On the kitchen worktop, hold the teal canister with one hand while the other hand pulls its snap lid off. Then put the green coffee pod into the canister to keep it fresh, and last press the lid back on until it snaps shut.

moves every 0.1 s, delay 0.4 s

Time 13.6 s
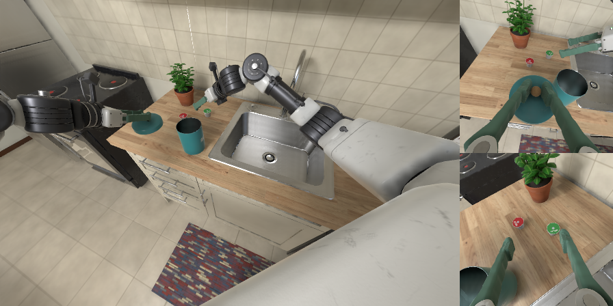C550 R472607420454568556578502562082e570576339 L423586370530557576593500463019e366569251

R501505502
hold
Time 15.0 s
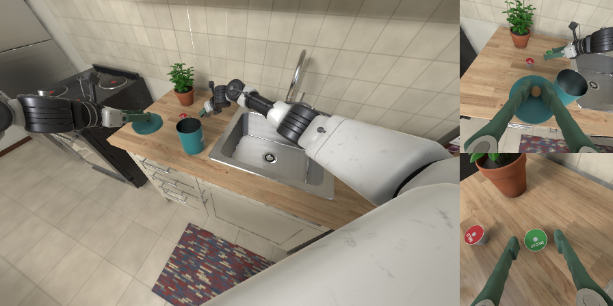C550 R468632440462571559584500554072e550571338 L423586370530557576593500463019e366569252

R499500500500500500460
R500500500500500500460
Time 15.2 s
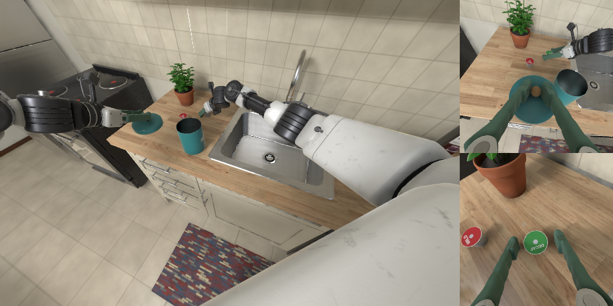C550 R468633441462571560584500554072e550571338 L423586370530557576593500463019e366569252

R500500500500500500460
R500500500500500500461
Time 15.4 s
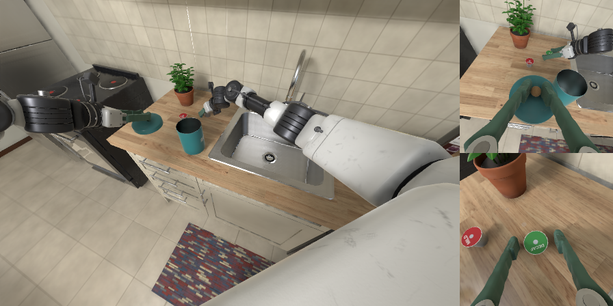C550 R468633441462571560584500554068e550571338 L423586370530557576593500463019e366569252

hold
hold
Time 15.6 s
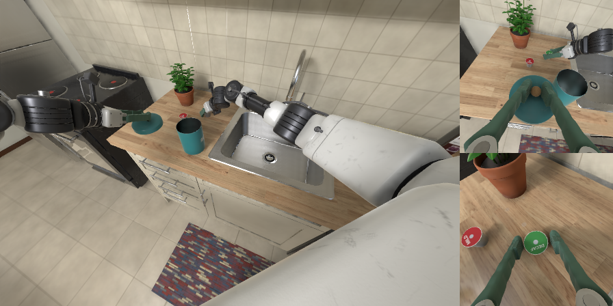C550 R468633441462571560584500554042e550571338 L423586370530557576593500463019e366569252

hold
hold
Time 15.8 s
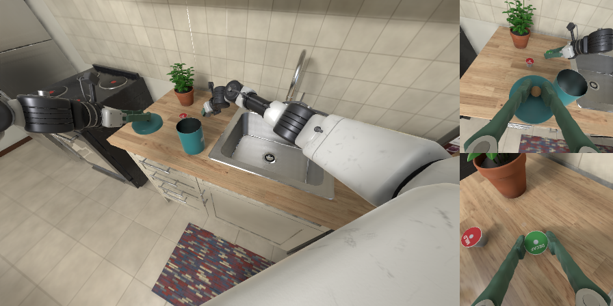C550 R468633441462571560584500554037e550571338 L423586370530557576593500463019e366569252

R500489499
R500477498
R499467492498499499500e507493504
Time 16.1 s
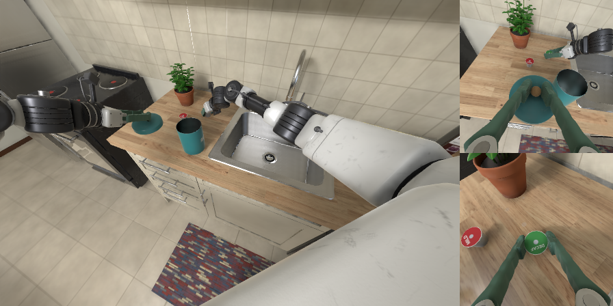C550 R468633441462571560584500554037e550571338 L423586370530557576593500463019e366569252

R498463484496498497500
R495463473494497495500
R493466465492496494500
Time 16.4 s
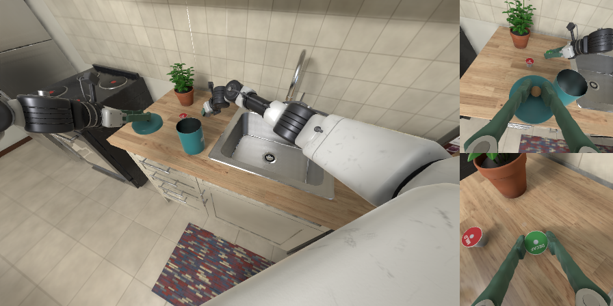C550 R468630440462571560584500554037e552570339 L423586370530557576593500463019e366569251

R492469460491496493500
R493469459490496493500
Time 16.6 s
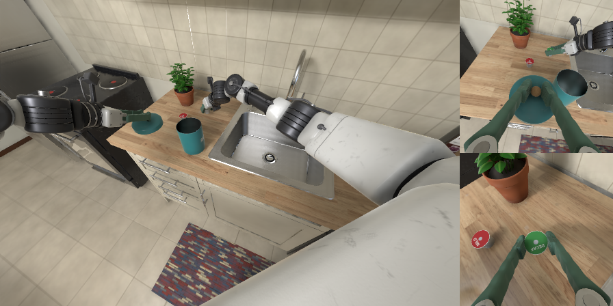C550 R468623438462572558584500554037e553569340 L423586370530557576593500463019e366569251

R493470458490496492500
R493471460490496493500
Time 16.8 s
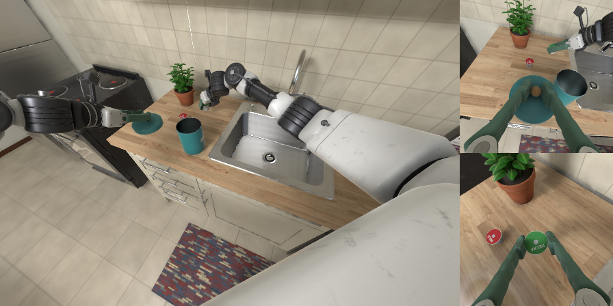C550 R467615432464575555583499556037e552566341 L423586370530557576593500463019e366569251

R494479471492497494500e479470500
R496489482495498496500e490473502
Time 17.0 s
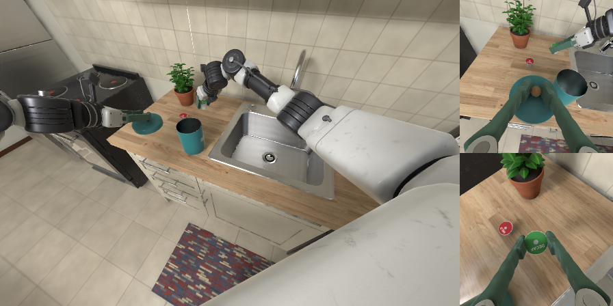C550 R465608424465580549581499559037e549562341 L423586370530557576593500463019e366569252

R496493488497498498500e500473504
R497493489498499499500e506469506
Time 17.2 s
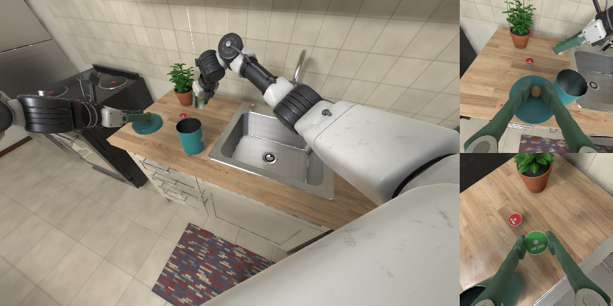C550 R464602415468584543579499561037e544557341 L423586370530557576593500463019e366569251

R500495488497499499500e506472505
R501497488497499498500e502480502
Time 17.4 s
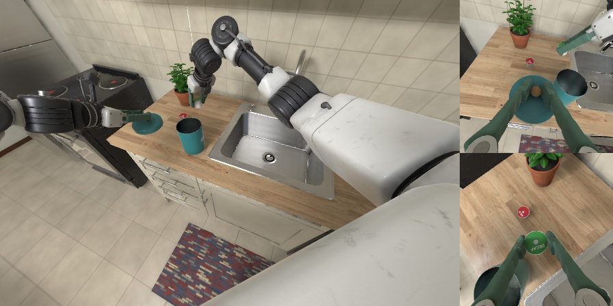C550 R463598410470587539578499563037e542551342 L423586370530557576593500463019e366569252

R498495489497499499500e499483501
R498495490497499499500e498482501
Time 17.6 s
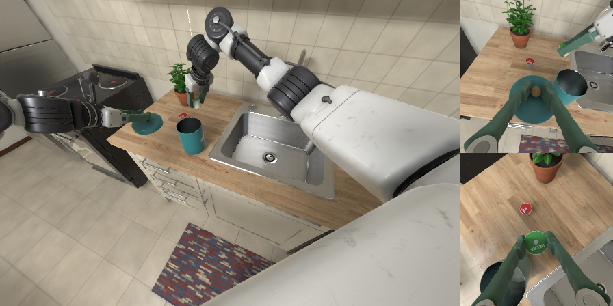C550 R462596408471588538577499564037e543545343 L423586370530557576593500463019e366569251

R497494481497498498500e500477501
R494492466496498497500e500471499
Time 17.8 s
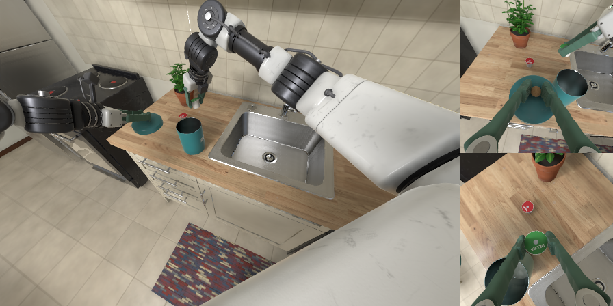C550 R462596405472589536577499564037e544541344 L423586371530557576593500463019e366569252

R492494455495498496500e500470497
R492496453495498496500e499474496
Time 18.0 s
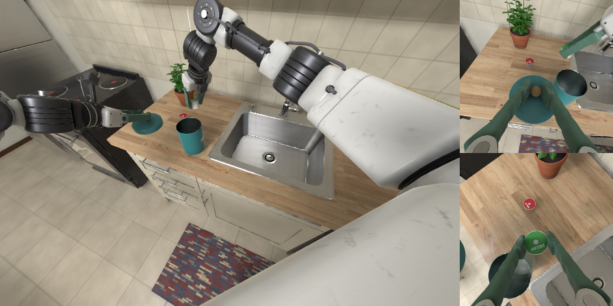C550 R461594403472590534577499564037e544537344 L423586370530557576593500463019e366569252

R494503460496498497500e496481498
R495509474497499498500e497489498
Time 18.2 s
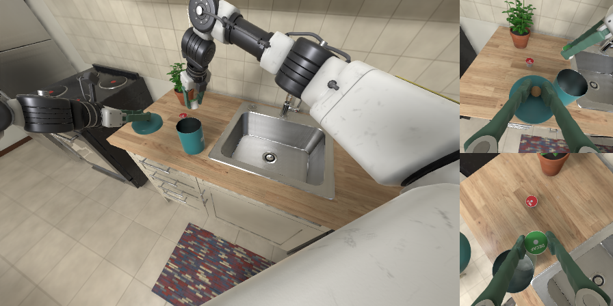C550 R460593398473591532576499565037e545531343 L423586370530557576593500463019e366568251

R498512486e499495499
hold
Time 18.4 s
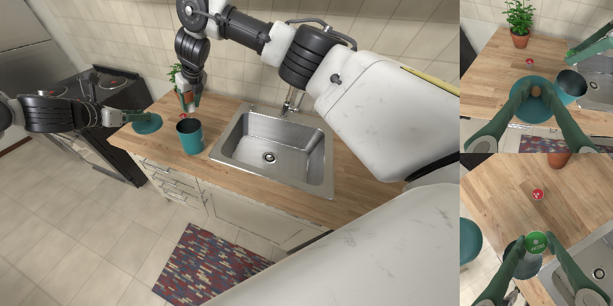C550 R459592388475592529575499566037e544526343 L423586371530557576593500463019e366569252

R500502498
hold
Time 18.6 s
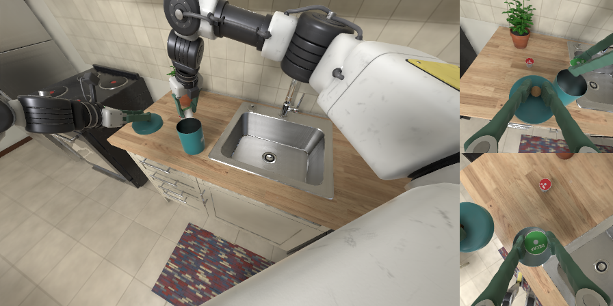C550 R458593381477593527574499567037e544523343 L423586370530557576593500463019e366569252

hold
R500505501497499498500
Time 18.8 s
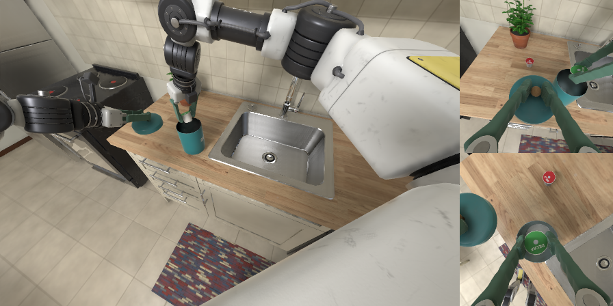C550 R457595378477594526574499567037e544523343 L423586371530557576593500463019e366569251

R500511501494499495500e483495493
R499519500493500493500e474494489
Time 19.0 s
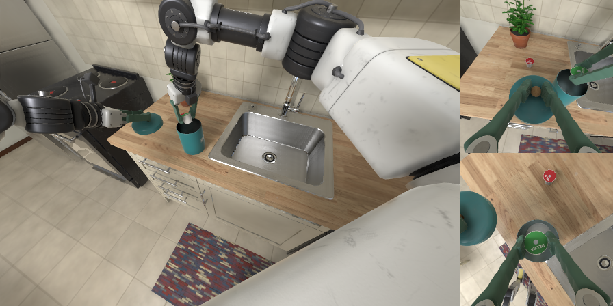C550 R457596378477594526574500567037e544523343 L423587371530557576593500463019e366569252

R498524501493501493500e469498487
R498529501495500495500e474503490
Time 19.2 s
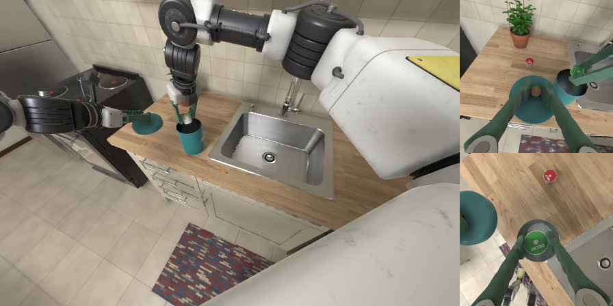C550 R457596378477594525574500567037e543523343 L423587371530557576593500463019e366569252

R498533502497500497500e481506492 Le501503501
R498534503499500498500e487507494
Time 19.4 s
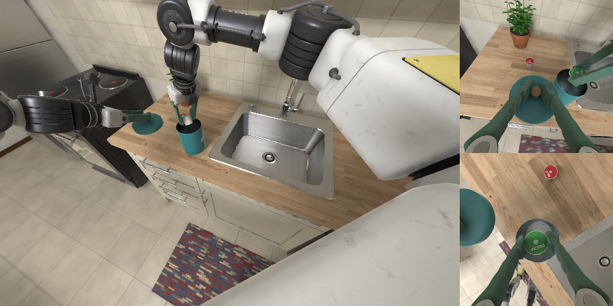C550 R457599378481596520573500568037e537521340 L423586370530558576593500463019e366569251

R499534503e493512497
R497532503e496516499
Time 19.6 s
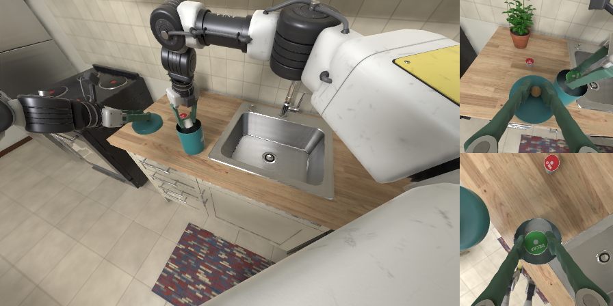C550 R457604379486598515574500567037e531522338 L423587371530557576593500463019e366569252

R498533503
R498529502
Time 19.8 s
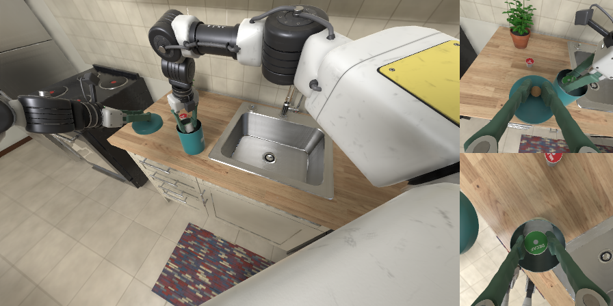C550 R456612379488598513574500568037e528524336 L423587370530557576593500463019e366570252

R498521502500500501513
R499512501
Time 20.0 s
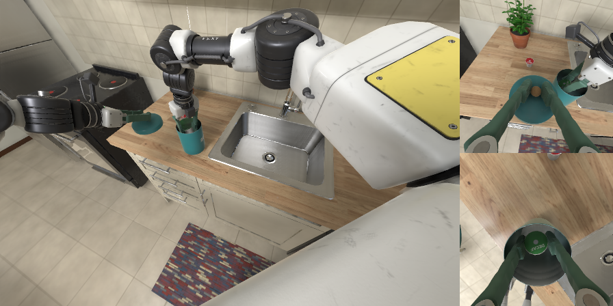C550 R456618380489599513574500568037e526527336 L423586370530557576593500463019e366569252

R500504501 L500500500
R500500500
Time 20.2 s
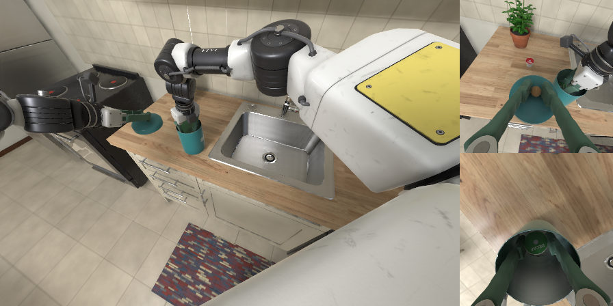C550 R455625380489599513574500568037e525531336 L423586370530557576593500463019e366569252

hold
hold
